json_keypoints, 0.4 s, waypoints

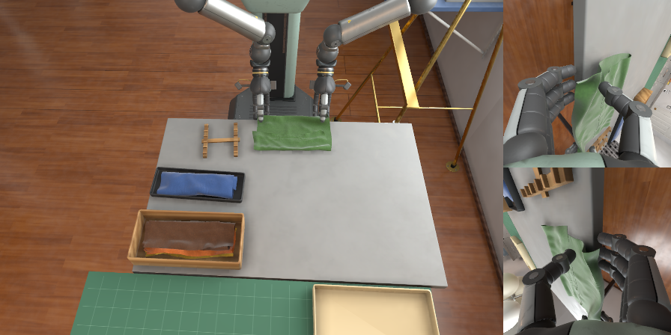R 534 -33 796, 68 4 -74, -74 -2 -68, 32, tips 0 -26 145, 23 24 146, 0 24 146, -23 24 146. L 526 195 797, 68 -1 -73, 73 -1 68, 33, tips 0 27 145, 23 -25 147, 0 -24 147, -23 -25 147. Base. Camera 1451 35 1870, -54 -7 -84, -7 100 -4
{"right": {"points": [452.9, -37.8, 884.3, 553.3, -32.1, 813.8, 514.8, -33.0, 778.3], "thumb": [0.0, -26.0, 144.9], "index": [23.0, 23.8, 146.4], "middle": [0.0, 24.1, 146.3], "ring": [-23.0, 24.1, 146.4]}, "left": {"points": [443.7, 196.2, 884.0, 545.3, 194.7, 814.8, 506.4, 195.0, 778.3], "thumb": [0.0, 26.5, 145.0], "index": [23.0, -24.5, 146.6], "middle": [0.0, -24.4, 146.8], "ring": [-23.0, -24.5, 146.5]}, "base": [0.0, 0.0, 0.000]}

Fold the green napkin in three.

{"right": {"points": [452.4, -37.2, 888.4, 548.8, -32.5, 813.7, 515.5, -33.0, 784.0], "thumb": [0.0, -21.0, 144.9], "index": [23.0, 18.8, 146.4], "middle": [0.0, 20.1, 146.3], "ring": [-23.0, 19.1, 146.4]}, "left": {"points": [442.9, 195.4, 888.3, 539.7, 193.6, 814.2, 507.8, 193.8, 785.1], "thumb": [0.0, 19.8, 144.0], "index": [23.0, -19.5, 146.6], "middle": [0.0, -19.4, 146.8], "ring": [-23.0, -19.5, 146.5]}, "base": [0.2, -0.1, 0.000]}
